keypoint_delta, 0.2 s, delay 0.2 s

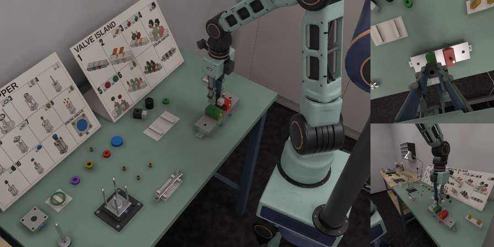R 103 985 996, 0 100 0, 60 0 80, 24. Base. Camera 1115, 0 75 66, 100 0 0

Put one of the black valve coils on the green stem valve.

R500532500505500506496500494 B500500500
